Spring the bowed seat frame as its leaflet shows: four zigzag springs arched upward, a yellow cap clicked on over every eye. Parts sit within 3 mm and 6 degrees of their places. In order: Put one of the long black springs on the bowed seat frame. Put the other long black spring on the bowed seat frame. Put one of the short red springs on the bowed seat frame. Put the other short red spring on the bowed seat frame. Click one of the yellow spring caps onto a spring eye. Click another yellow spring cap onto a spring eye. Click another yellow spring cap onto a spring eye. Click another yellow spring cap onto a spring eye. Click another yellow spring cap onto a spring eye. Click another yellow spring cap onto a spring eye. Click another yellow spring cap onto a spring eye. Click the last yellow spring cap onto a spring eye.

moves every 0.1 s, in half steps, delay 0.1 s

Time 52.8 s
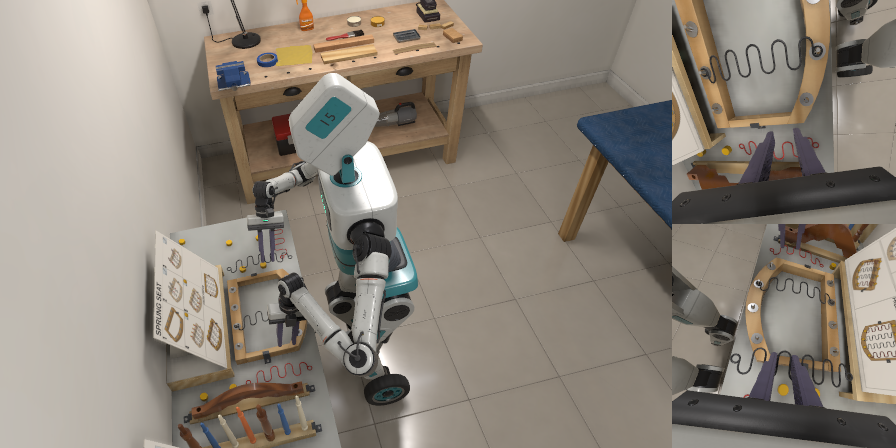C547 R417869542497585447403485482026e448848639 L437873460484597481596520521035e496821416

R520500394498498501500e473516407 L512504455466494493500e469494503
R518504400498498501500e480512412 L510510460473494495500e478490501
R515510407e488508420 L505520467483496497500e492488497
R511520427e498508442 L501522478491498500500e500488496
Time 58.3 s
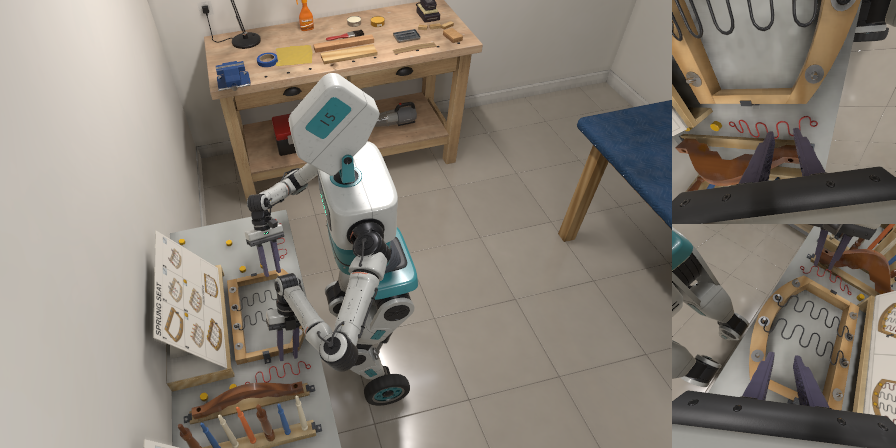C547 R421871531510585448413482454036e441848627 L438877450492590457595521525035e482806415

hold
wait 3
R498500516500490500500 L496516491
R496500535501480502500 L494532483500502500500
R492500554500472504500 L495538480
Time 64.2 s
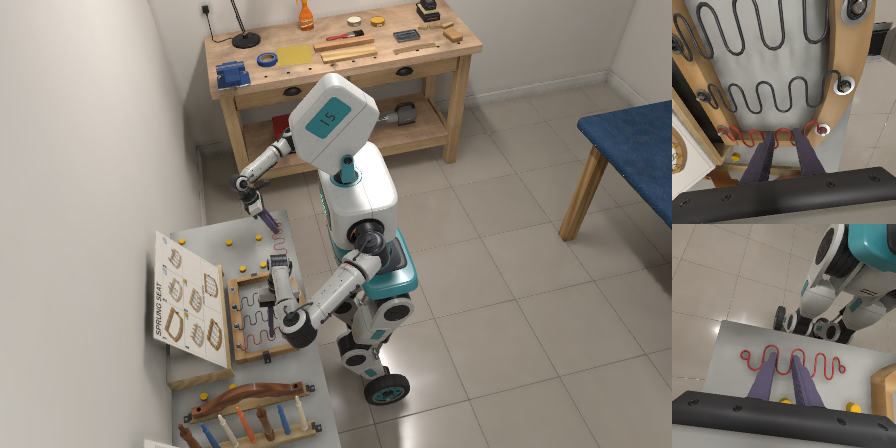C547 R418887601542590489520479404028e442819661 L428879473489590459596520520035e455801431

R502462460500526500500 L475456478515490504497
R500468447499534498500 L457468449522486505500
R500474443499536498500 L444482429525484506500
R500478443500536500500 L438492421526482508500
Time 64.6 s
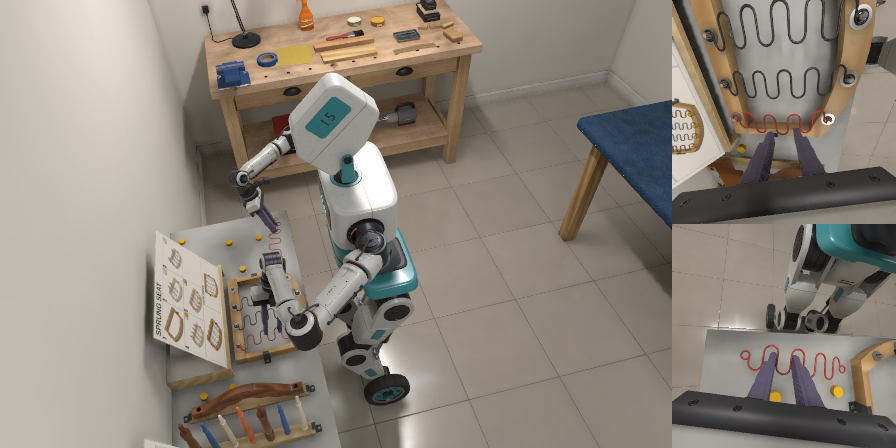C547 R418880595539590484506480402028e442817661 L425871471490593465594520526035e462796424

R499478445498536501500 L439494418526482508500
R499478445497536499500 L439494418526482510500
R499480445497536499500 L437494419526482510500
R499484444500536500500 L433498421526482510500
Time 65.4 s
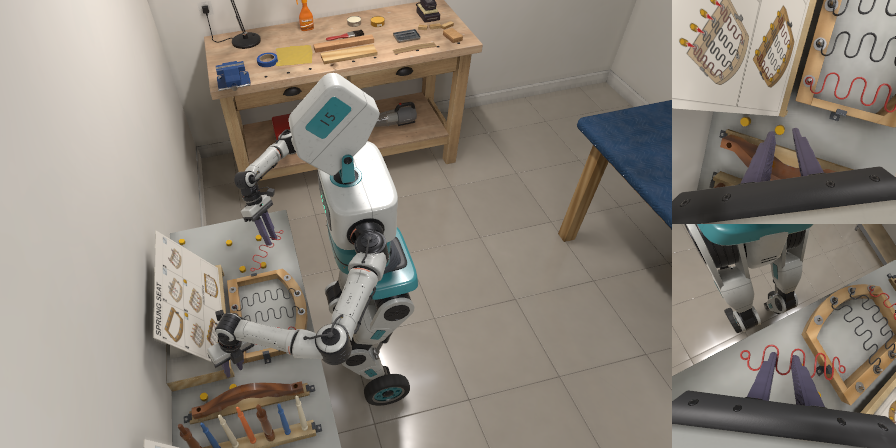C547 R418871568524590464451480415028e439820657 L394869435483598505579511560032e479796414

R498492446499536498500 L417534458526482510500
R498494446498536501500 L424540473522484510500
R497496444498536501500 L441536485517488508500
R497498444500536500500 L463526495511492504500
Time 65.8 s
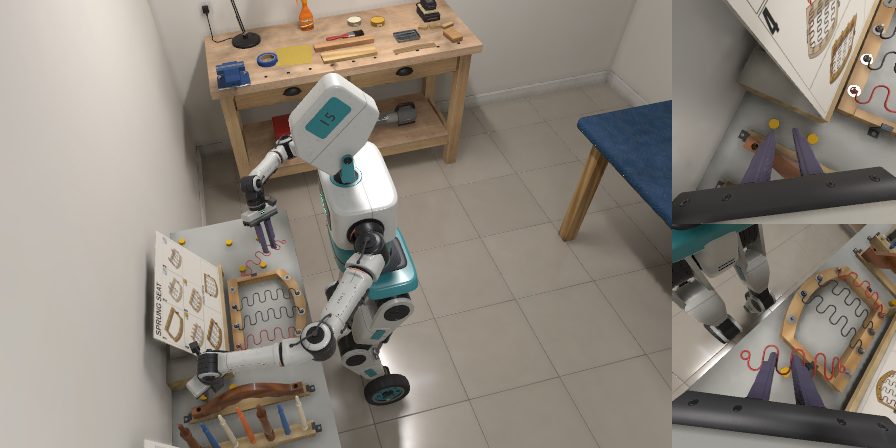C547 R417869556513590459429480432028e436823652 L377875424475594522570502571032e467802421

R497500444500536500500 L483512501
R499502444500536500500 L495504504
R499500444498536501500 L499500503
R498502446498536501500
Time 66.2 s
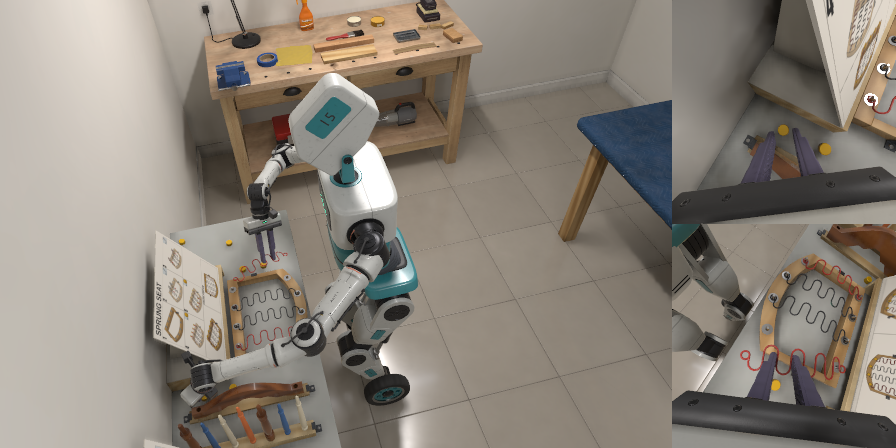C547 R417869544502590457414480454028e431828643 L372879424473593526567499574032e462804425

R497508451498534501500
R500518461500528500500
R499528474500518500500
R499528487500508500500
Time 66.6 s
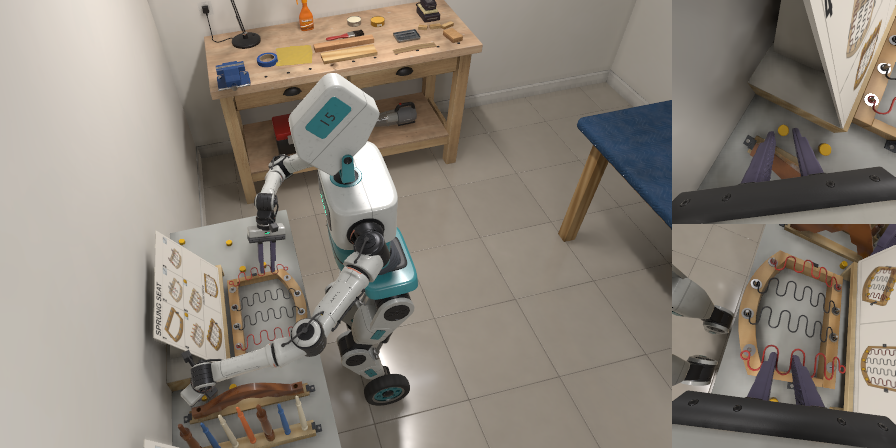C547 R416871533491590458405480477028e429833633 L372879424473593526567499574032e462804425

hold
R500504500
hold
hold
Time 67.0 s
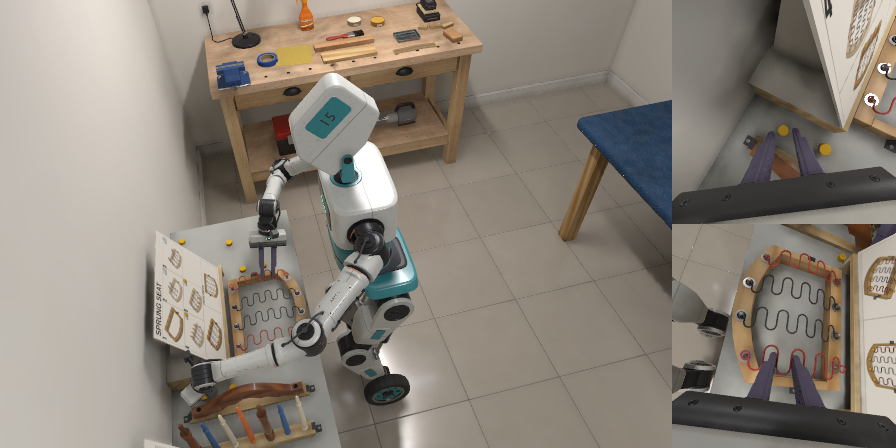C547 R416875531490590458404480480028e430835631 L372879424473593526567499574032e462804425

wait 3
R500504500 L495514504
R500508500 L490528507
R501510502 L487540510498500501500
R501512502 L485544511
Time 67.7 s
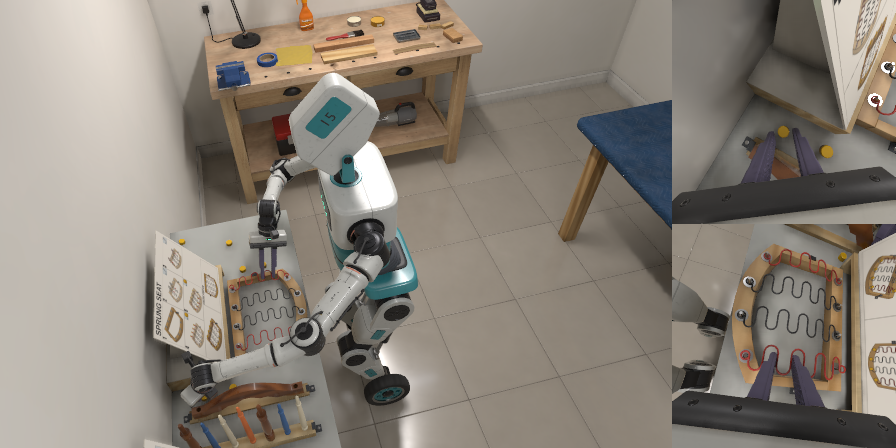C547 R416876531490590458404480480028e430835632 L371882425473593526567499574032e461806427

R500514500 L487538510
R500514500 L491526509500500500480
R500510500 L495512502
R500506500 L498504501
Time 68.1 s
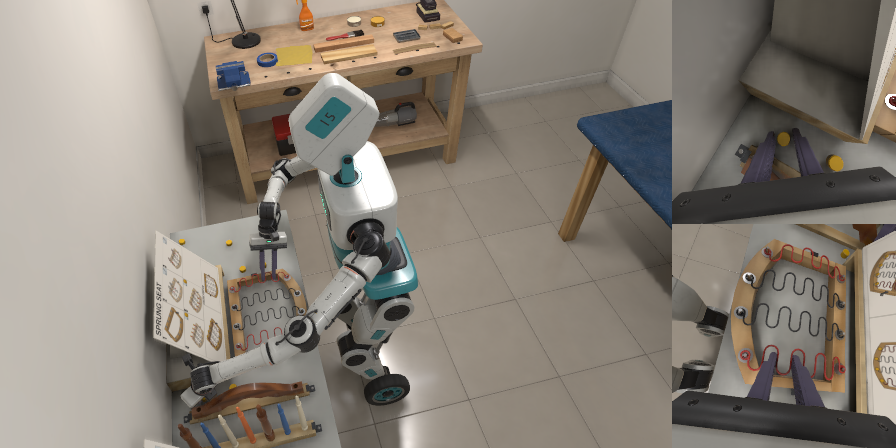C547 R416878532490590458404480480028e431836632 L369889427473593525567500574032e457810432

R500504500
hold
hold
hold
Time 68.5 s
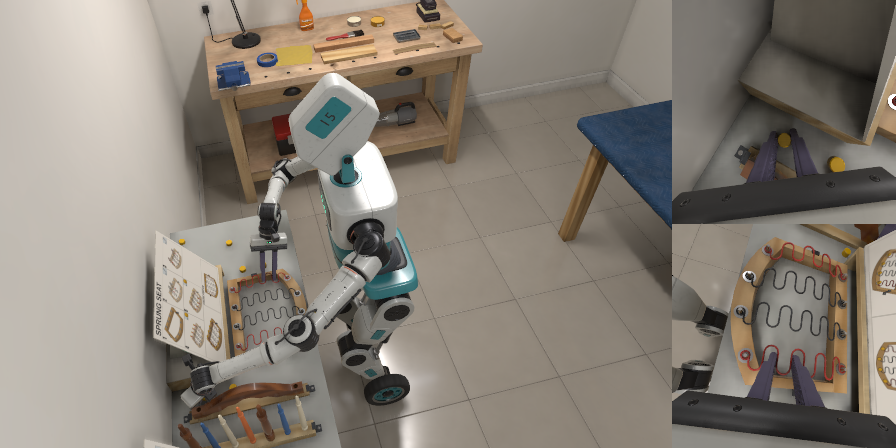C547 R416880532490590458404480480028e432837632 L368890427472593525567500574023e457810432

hold
hold
hold
R500500500500500500510
R500500500500500500507
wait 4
R500488504 L503488501500498500500
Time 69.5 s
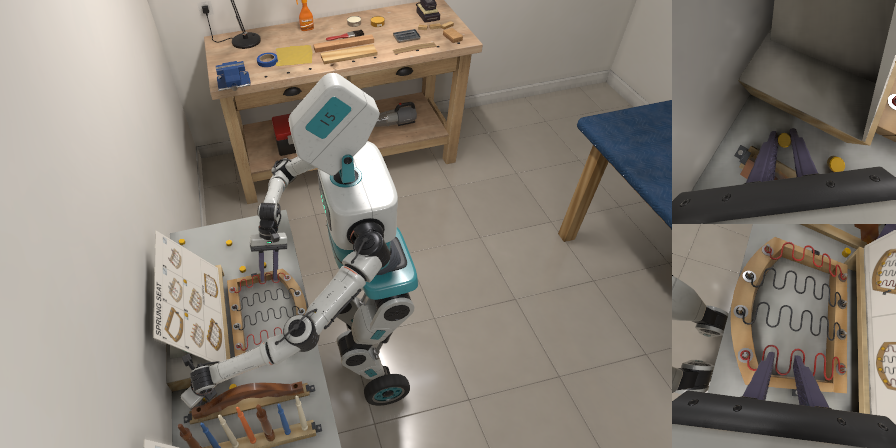C547 R416880532490590458404480480035e432837632 L368890427472593525567500574023e457810432

R504468514 L507466501500496500500
R499460527498504501507 L523450503501492502500e546470451
R485468540496512500500 L544446509501486502500e572464436
R474476545495520498500 L560448512502482499500e580464439
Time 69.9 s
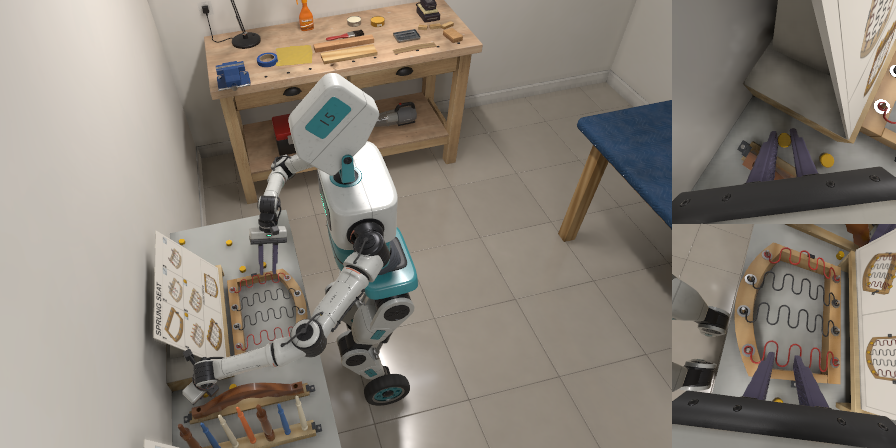C547 R415873536488590457404479483035e431834635 L372882427470593523564501577023e462806426

R463488550494526496500 L571446516502478499500
R452502555491532495500 L579444519502474499500
R449508556489536496500 L581444529502470499500
R449508556490536498500 L574450541503468497500
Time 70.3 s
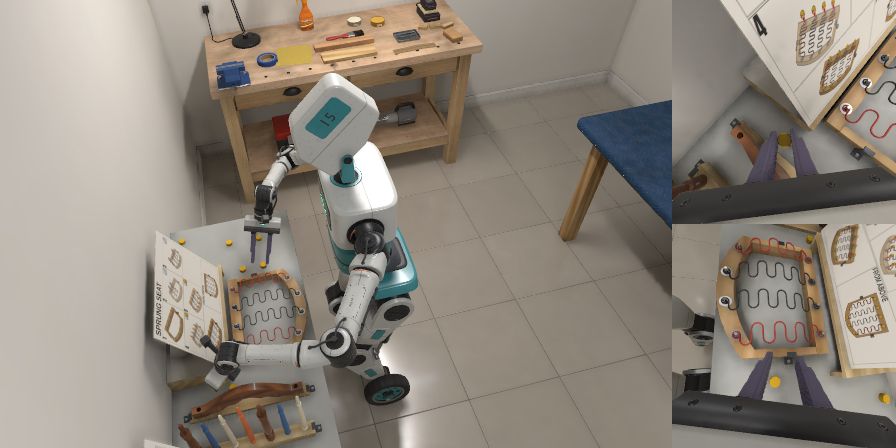C547 R407872547482588455402482505042e436831646 L388870431466592517548502588023e482798413

R447508557492536497500 L555464558503466497500
R446508560491536495500 L535476572501464497500
R446508560489536496500 L515490586500464500500
R448508559490536498500 L497502596500466500500
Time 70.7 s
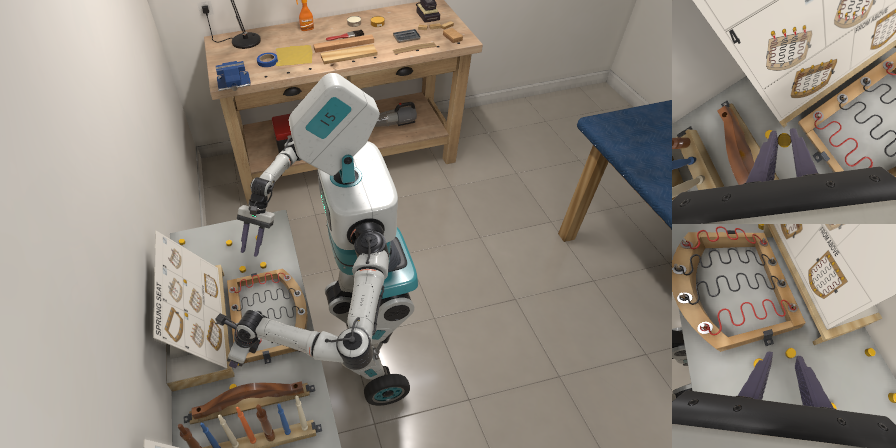C547 R395873560472585456407486533042e444828656 L398863444463593508523501597023e493794410

R447508557490536498500 L483512598502468499500
R447508557490536498500 L474518597502470499500
R448506559492536497500 L471520596502472499500e405512543
R448506561492536497500 L472522594500472500500
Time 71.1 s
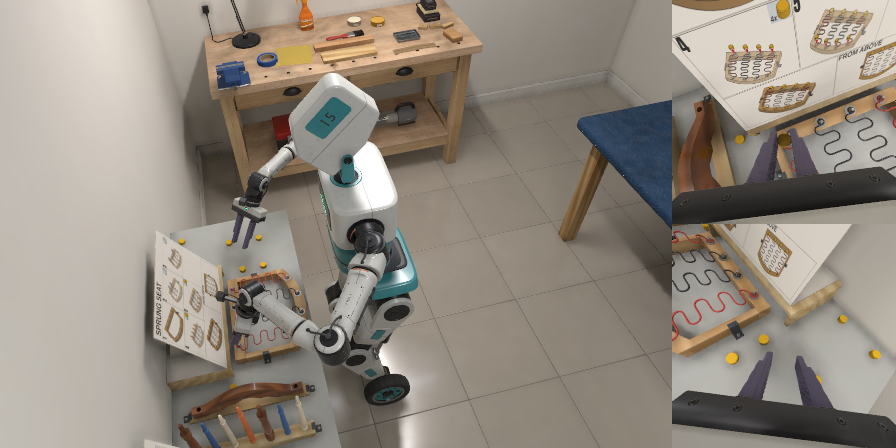C547 R384875573462583459419492558042e450825663 L395866466463593500500500600023e478797415

R449508558490536498500 L474524584501474502500
R451508557490534498500 L478530573501478502500
R461506544492526497500 L487534550500486500500
R473504532495518498500 L494534525500492500500
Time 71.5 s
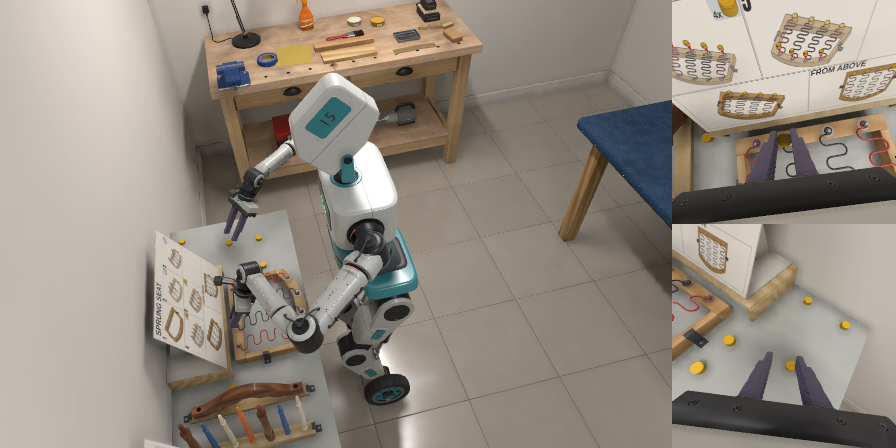C547 R373877586454581464436498577042e454823666 L389872483463593493482500598023e460802426

R488502517499510498500 L498522510
R497500503500504500500
L500500500
hold
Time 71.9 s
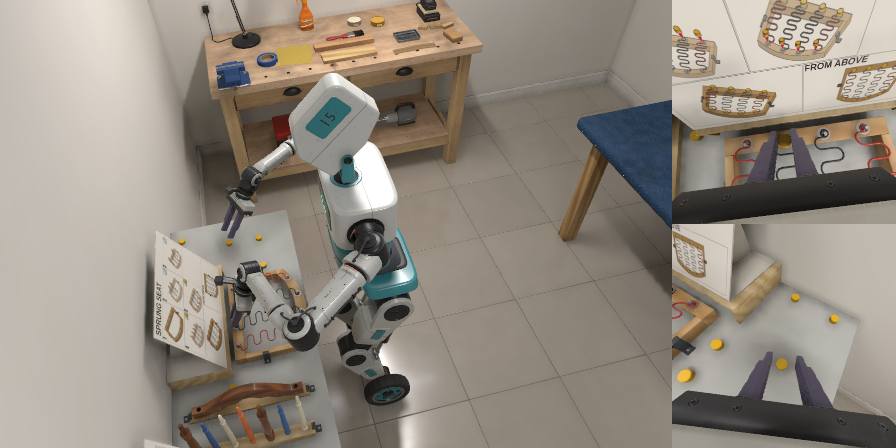C547 R370877589452581465441500581042e454823667 L389876485463593492480500598023e457804430

hold
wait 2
R497514499 L498506501
R496530495 L497514499
R493544494 L497520499
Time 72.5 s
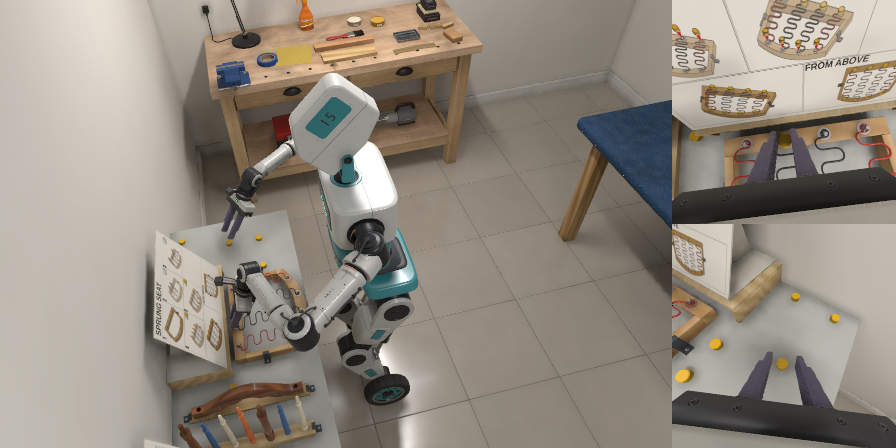C547 R370879588452581465441500581042e454823666 L389877485463593492480500598023e457805430

R492548493e494516487 L500518500
R493540494502500499500e494514487 L500516500
R494528496502500499470 L500516500
R497514497 L500516500
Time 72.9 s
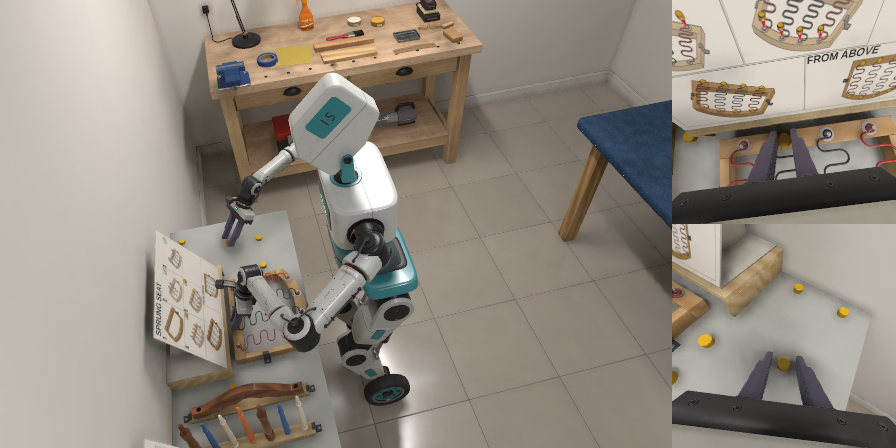C547 R369888587453581466441500581042e454827663 L389880485463593492480500598023e457806430

L500516500
L500518500
hold
L500512500
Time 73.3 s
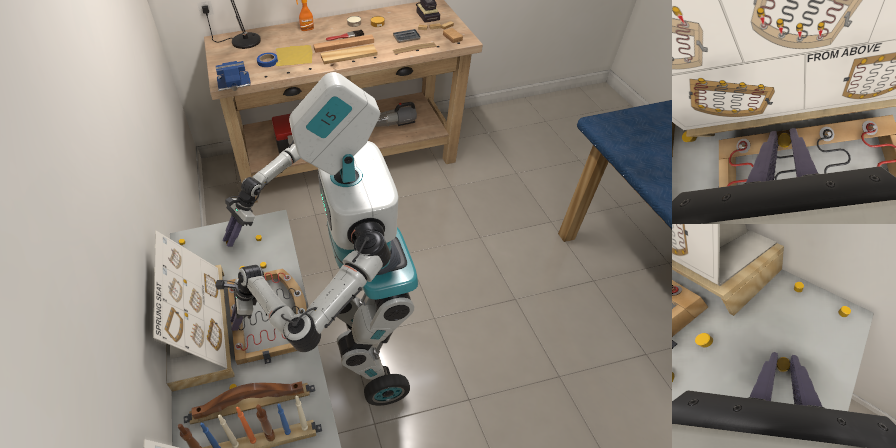C547 R369889587452581466441500581024e453828663 L389881485463592492480500598023e457807430

L500506500
L500500500
L500496500
hold
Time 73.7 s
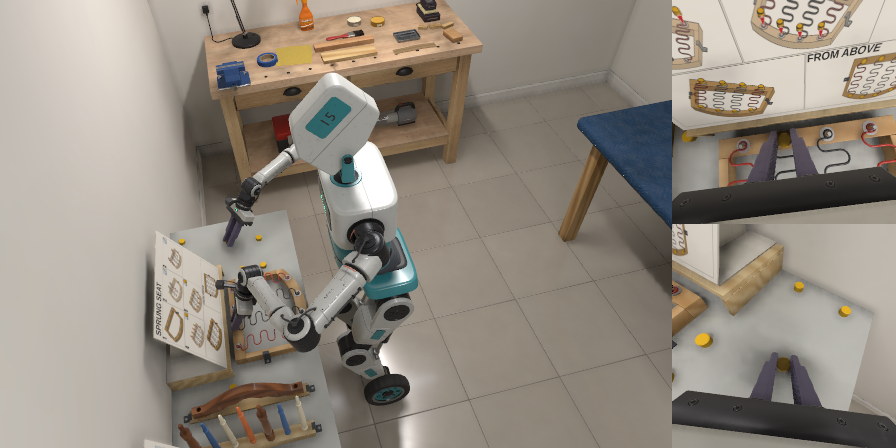C547 R368889587453581466441500581024e453828663 L389881485463593492480500598023e457807430

hold
L500500500
hold
hold
hold
L500500500500500500511
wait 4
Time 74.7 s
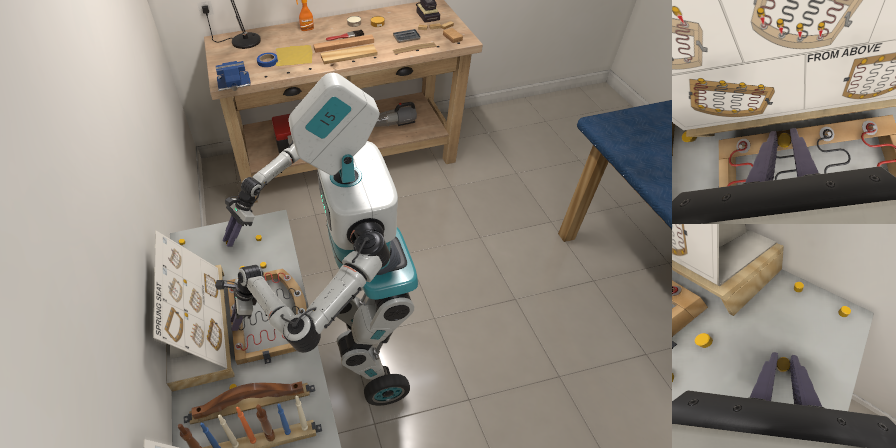C547 R368889587453581466441500581024e453828663 L389881485463593492480500598025e457807430

hold
R501494497 L502492499
R503474492500502500500 L504474500
R503456477500506500500 L504452498501502502500
R510450449500510500500 L494436492500506509500
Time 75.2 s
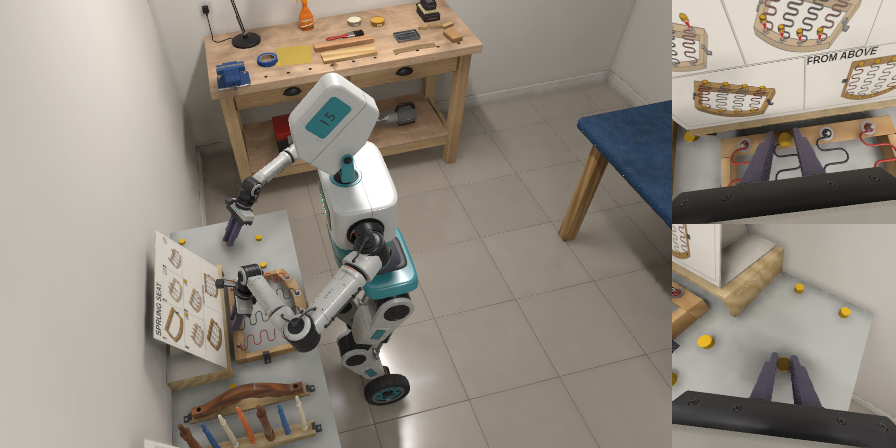C547 R369888586453581466441500581024e453828663 L389879485463593492480500598034e457806430

R514452425500514500500 L484428485497510517500
R516456414500518500500 L475426478497514523500
R517460411500518500500 L472428477498516525500
R518466408501518502500 L472430477496516526500
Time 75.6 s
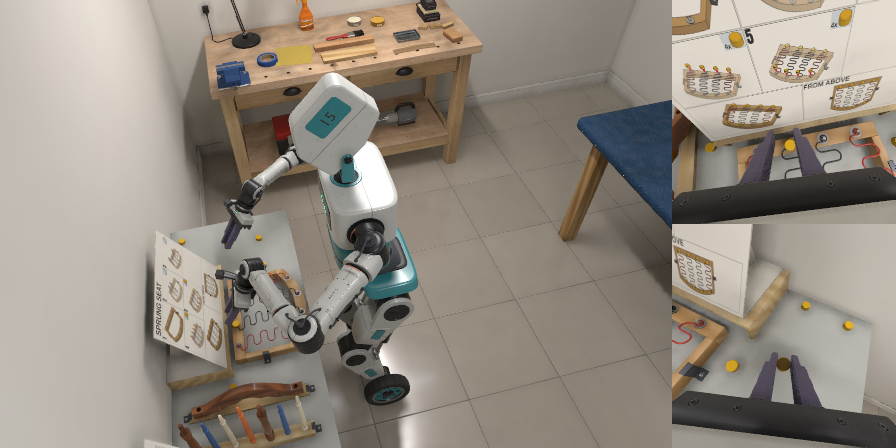C547 R371877574450581470449500586024e446834653 L387865483454589494485499599034e462800425

R519472406501518502500 L474438481497514523500e531480477
R519478406498518501500 L480454485499510518500e527484481
R518486404498518501500e454506402 L489472490499506512500e517490488
R520496403500518500500e443480409 L496488495
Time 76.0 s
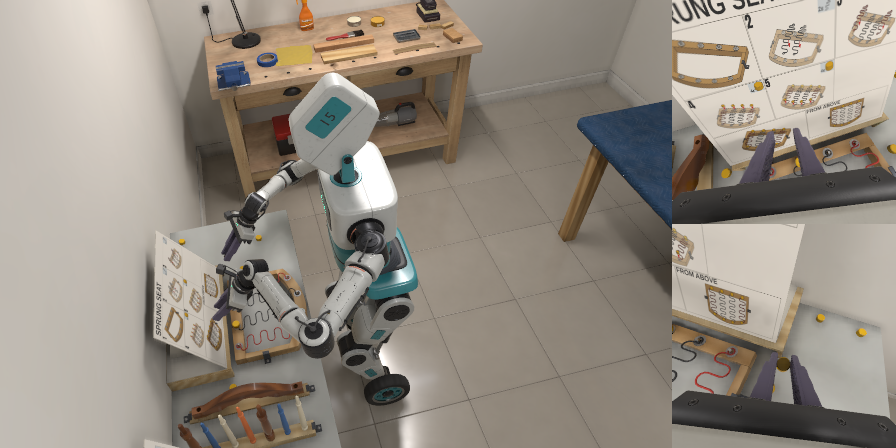C547 R375870551445581478463500593024e436842632 L381850478437578499498499600034e469796419

R520502408500516500500e447468412
R518508415499514498500e459468420 L500500500
R514516430497512499500e470472434
R509526456498508501500e481480463
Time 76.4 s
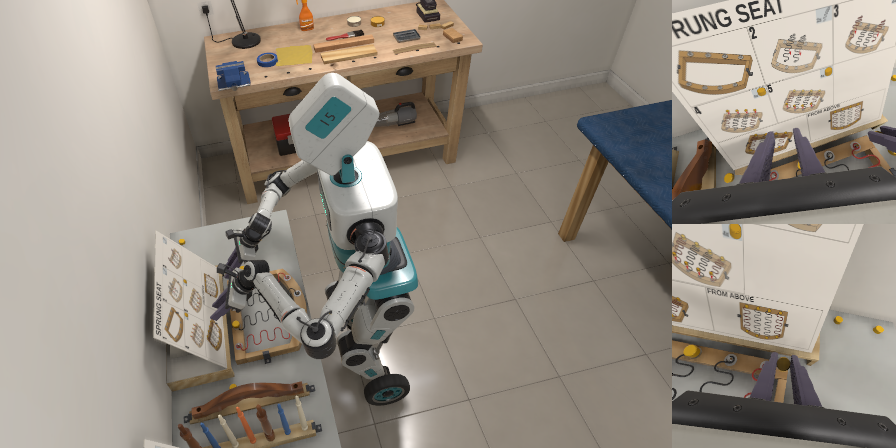C547 R379870533443581485474499597024e425836612 L380848478436577499498500600034e470796419

R505528478e491488484
R503516492e497494497
R502504499499500498500
R501500502
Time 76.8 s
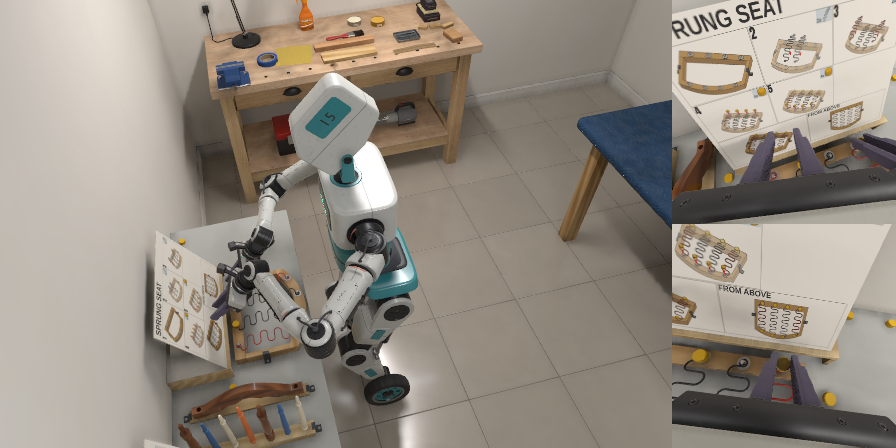C547 R380875524442580488479500598024e422833607 L380848478436577499498500600034e470796419

hold
hold
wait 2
R500508500
R501516502e495494504
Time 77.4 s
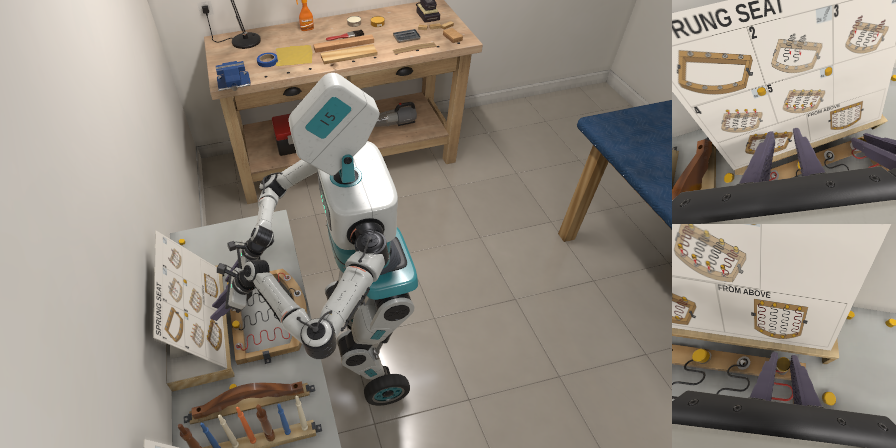C547 R380875524442581488479500598024e422833607 L380848478436577499498500600034e470796419

R501520502e494488505
R500518500e495490502
R500518500e495492502
R500516500e495492502
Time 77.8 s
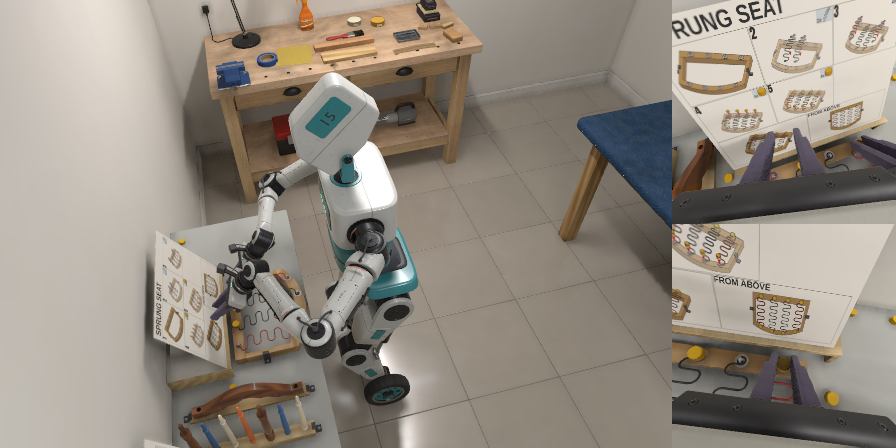C547 R381879525442581488479500598024e422832607 L380848478436577499498500600034e470796419

R498514501e494490501
R498520501501500497500e494490501
R498520501e496492500
Re496494502
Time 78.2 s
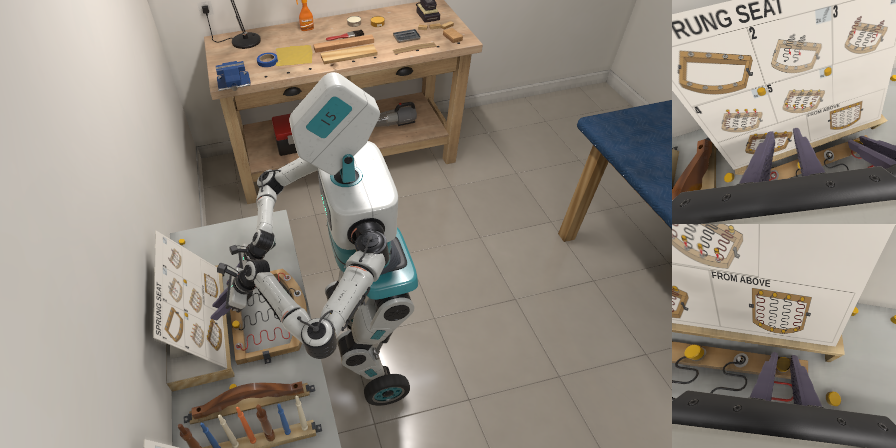C547 R381880525442580488479500598024e420829608 L381848478436577499498500600034e470796419

R500514500e494490501
R500508500e492486501
R500502500e495490502
R500498500
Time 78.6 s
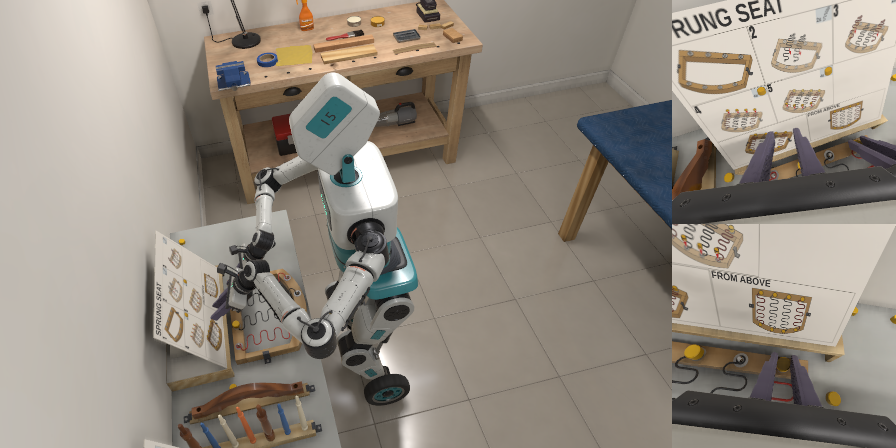C547 R381880525442581488479500598024e418826608 L380848478436577499498500600034e470796419

hold
hold
R500498500500500500511
hold
hold
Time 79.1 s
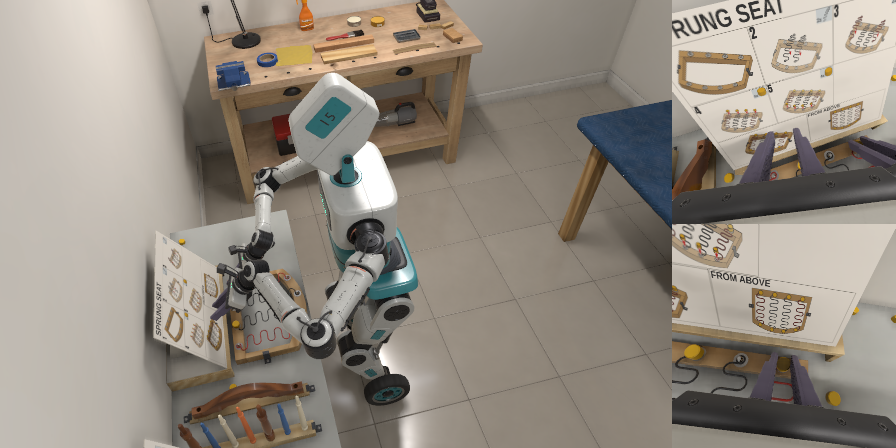C547 R381880525443581488479500598024e418826608 L380848478436577499498500600034e470796419

hold
hold
R500500500
R503488501 L501506513500504500508
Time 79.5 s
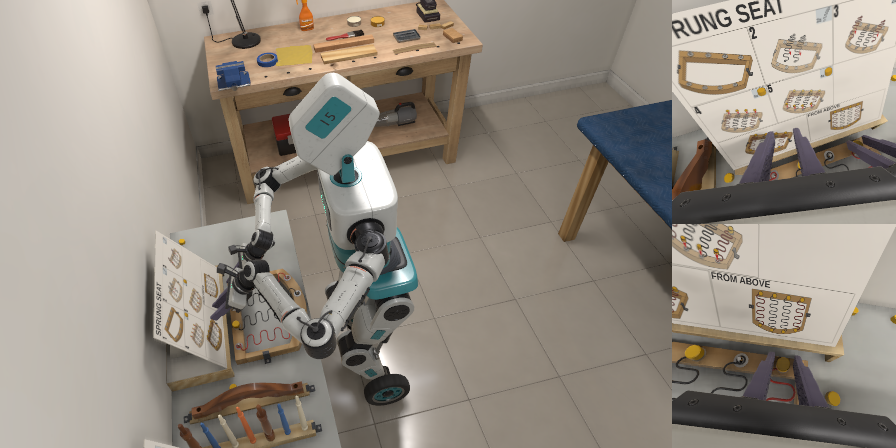C547 R381880525443581488479500598035e418826608 L380848478436577499498500600034e470796419

R507468506 L502512534500508500500
R503458527500500500508 L505522559499514498500
R491460557 L508532580499520498500
R478470582 L508538595499524498500
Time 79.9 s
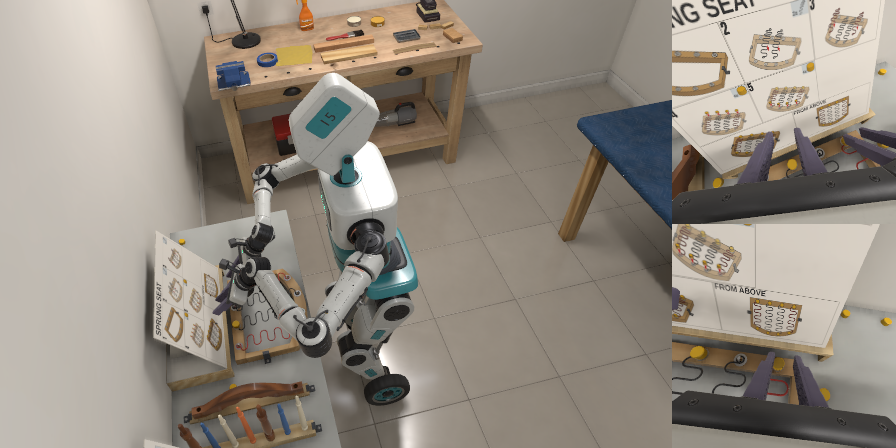C547 R381873529442581488479500598035e417823610 L381852487437577504507500600042e466797421

R472478594 L510538599499524498500e454516539
R469482595 L512538598498524496500
R463484593500500500500 L510536599499524498500
R451490586500498500500 L511538601501524497500
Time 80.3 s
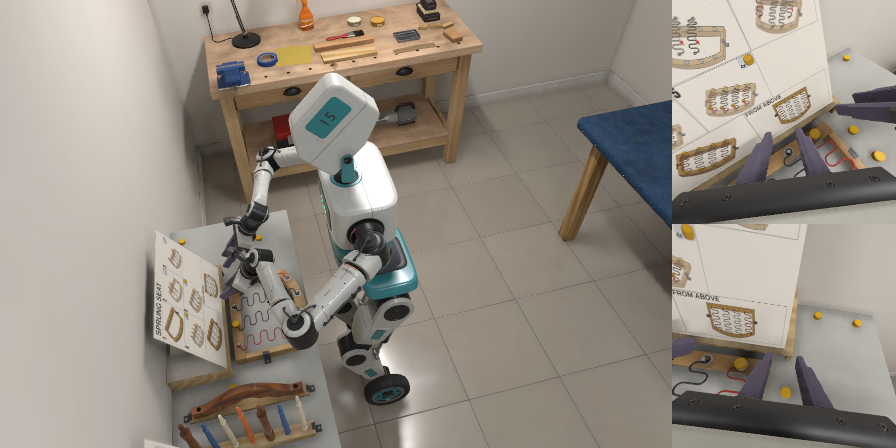C547 R375868549443581488479500598043e419819630 L383860509440579514525501597042e457801429

R435498574501494502500e523472566 L510538599501526497500
R420508552501492502500e515476542 L512538598499526498500
R409516526499490503500 L512538598499524498500
R402524507499488503500 L512538598501524497500
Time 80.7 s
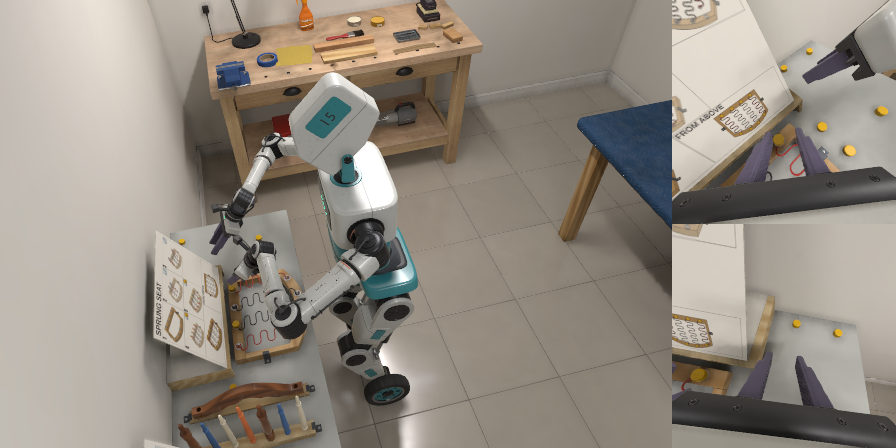C547 R360868563443580485474500597043e424813644 L386869531445580525543501590042e448807441

R401528494499486503500 L511538596501524497500e470518560
R403528489498486505500 L510532581499520498500e474510554
R405528488498486505500 L508522560499516498500
R417522487500488504500 L506512537500510500500
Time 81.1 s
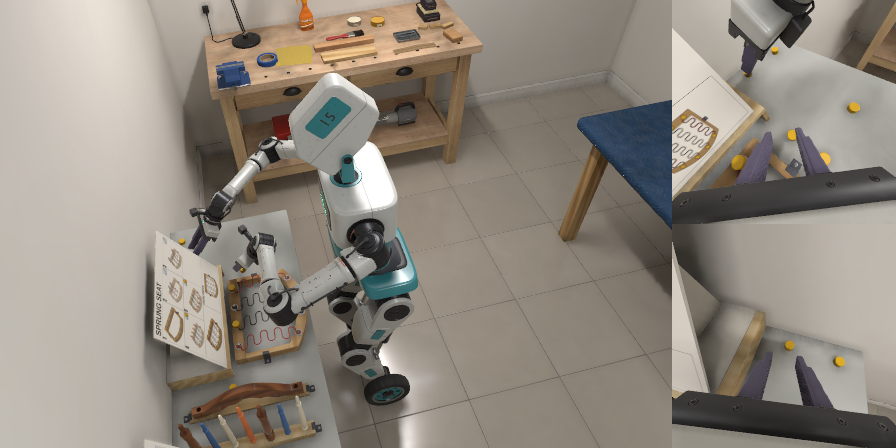C547 R341873563443579479466500594043e421814639 L388876548451581532555501583042e441811454

R438516489499492503500 L502504514
R464510492499494503500
L500500500
hold
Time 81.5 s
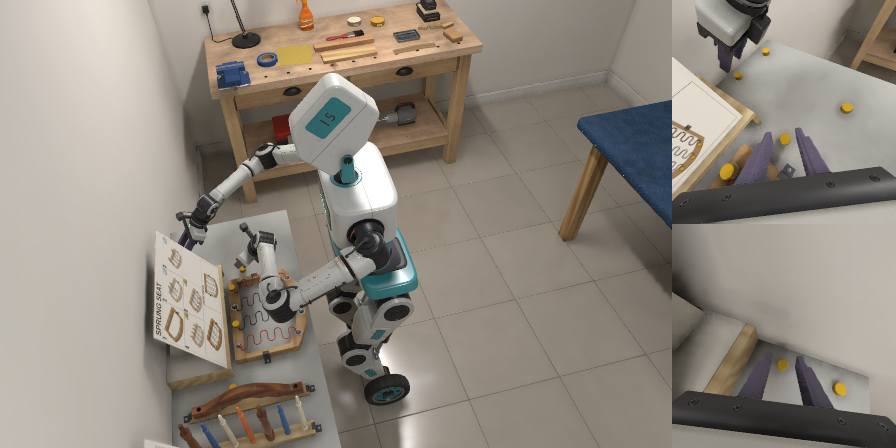C547 R326877561443578474459500591043e418815631 L389877553452581534559501581042e440812458

hold
R500502500
hold
hold
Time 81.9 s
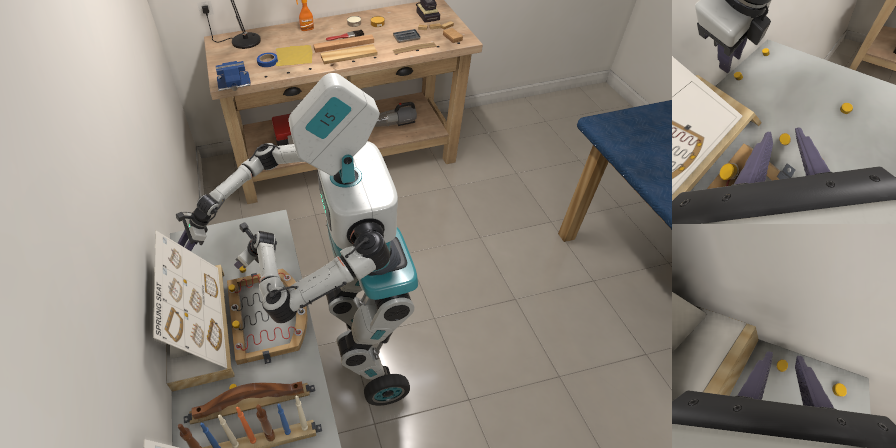C547 R326877561443578474459500591043e418815631 L389877553452581534559501581042e440812458

hold
L496514502
L493530503501500497500
L490542507
L489548505
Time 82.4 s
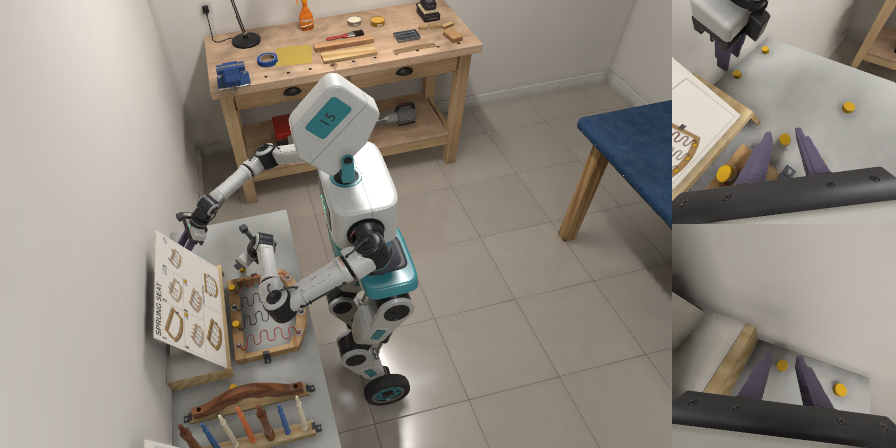C547 R326877561443578474459500591043e418815631 L388880553453581535559500581042e440814459

L491540504
L494528505
hold
L500504500
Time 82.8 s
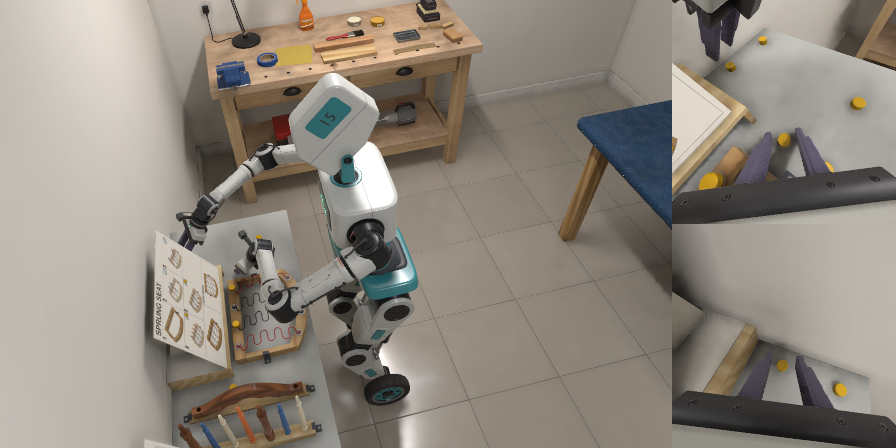C547 R326877561443578474459500591043e418815631 L386889555453581535559499581042e441818461

hold
L500500500500500500470
hold
hold
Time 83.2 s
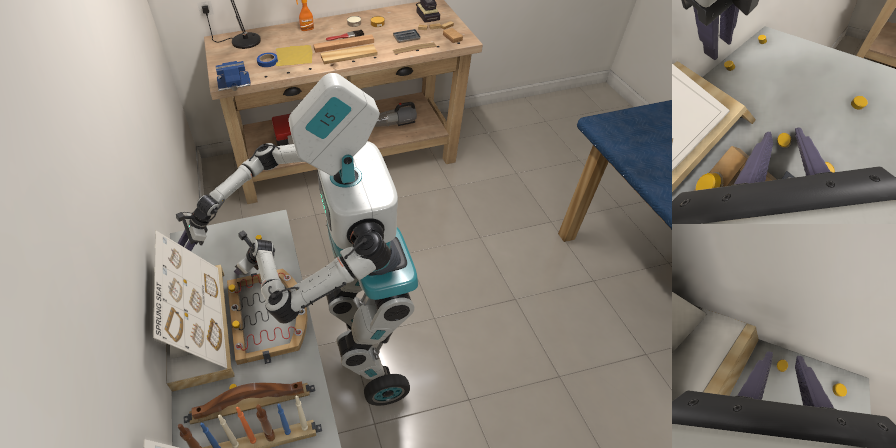C547 R326877561443578474459500591043e418815631 L386889555453581535559499581042e441819462

hold
hold
hold
L500496500
L500474500
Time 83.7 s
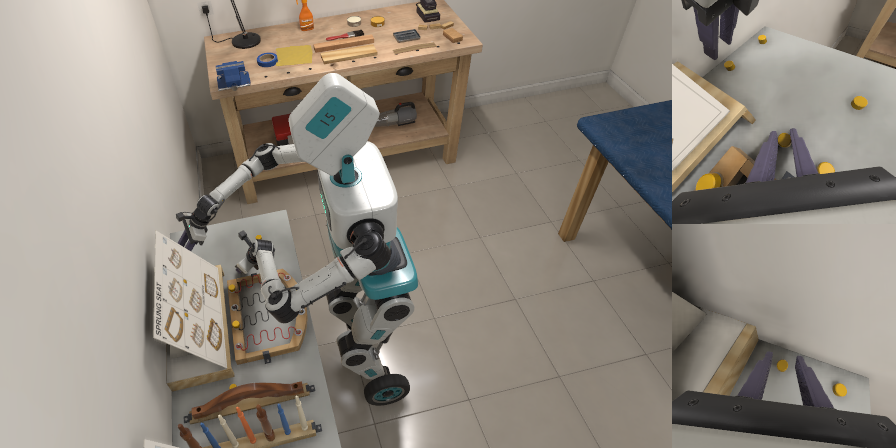C547 R326877561443578474459500591043e418815631 L386889555453581535559500581023e441819462

L498450496500498500500e490470493
L500430485500490500500e490460487
L502420471500482500500
L505438438499480498500
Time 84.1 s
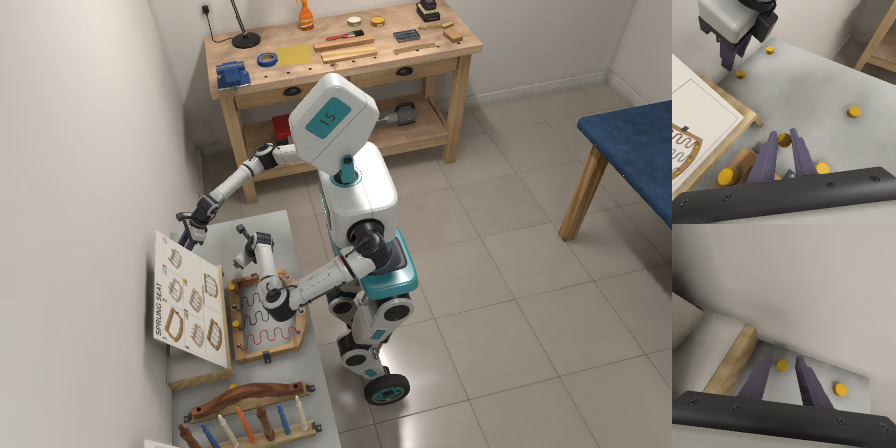C547 R326877561443578474459500591043e418815631 L386877552451581533555500584023e440813460

L506466407499478498500
L508484391500478500500
L509492388500478500500e543486426
L509498388499480498500e547486430
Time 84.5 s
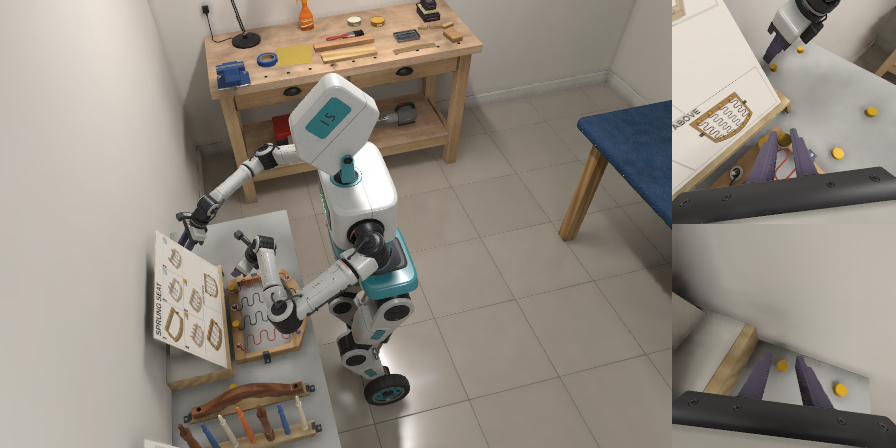C547 R326877561443578474459500591043e418815631 L387870532446581524540499591023e445809447

L508500391497480499500e551488433
L510502390498480501500e555488438
L510500390500480500500
L510500390499480498500
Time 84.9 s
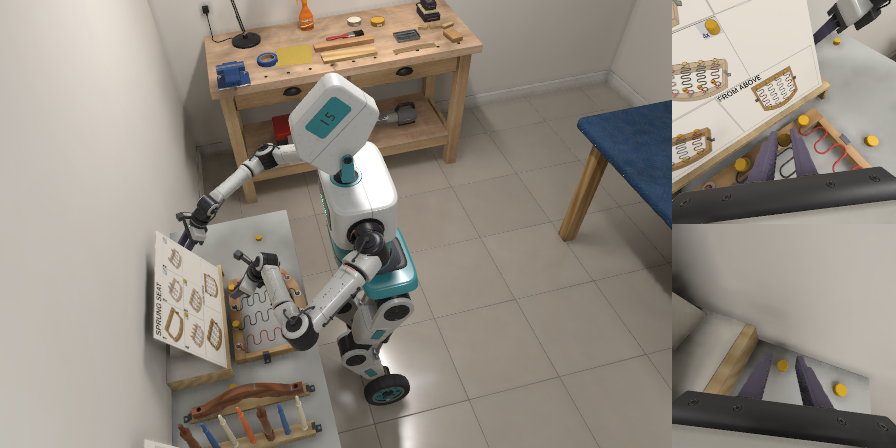C547 R326877561443578474459500591043e418815631 L389869508443581516526500597023e456806431

L510502390499480498500
L510502390500480500500
L510502392500482500500e569482458
L508506397498482501500e561482466
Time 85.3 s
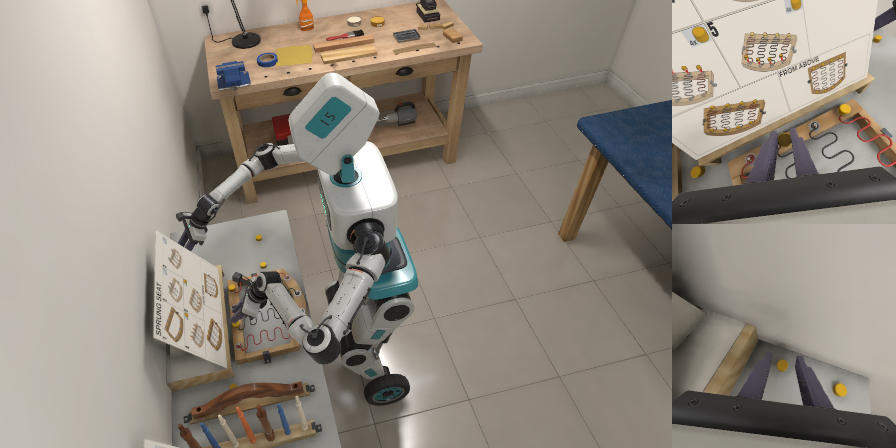C547 R326877561443578474459500591043e418815631 L391870484442581507511499599023e471804419

L508512411498484501500e551490477
L507524438499488498500e534500487
L504530465499494498500e515506495
L501520487e503508501
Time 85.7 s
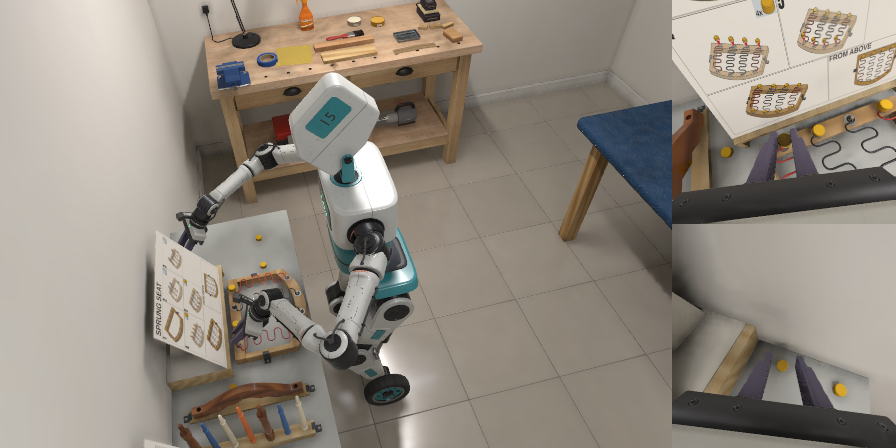C547 R326877561442578474459500591043e418815631 L393873467442581501501500600023e482802414

L501508497498498501500e500502500
L500500500
hold
hold
